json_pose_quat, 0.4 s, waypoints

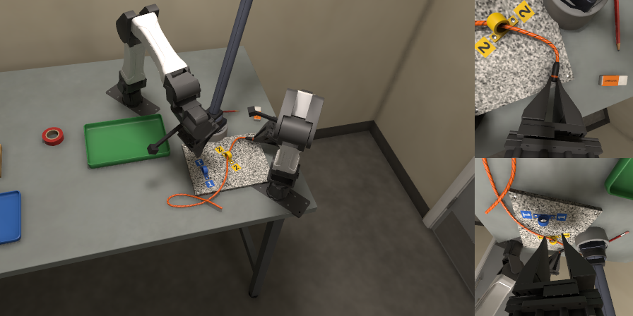R 160 55 945, -34 20 -92, -27 -96 -11, 28. L -51 140 883, 13 -42 -90, -92 -38 5, 11. Camera 819 570 1976, -55 -31 -78, -58 81 9
{"right": {"position": [0.160, 0.055, 0.945], "rotation": [0.082, -0.972, 0.122, 0.184], "gripper": 0.028}, "left": {"position": [-0.051, 0.140, 0.883], "rotation": [0.144, 0.812, -0.539, 0.174], "gripper": 0.011}}

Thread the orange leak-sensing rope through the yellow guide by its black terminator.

{"left": {"position": [-0.035, 0.138, 0.879], "rotation": [0.155, 0.730, -0.647, 0.160], "gripper": 0.007}}
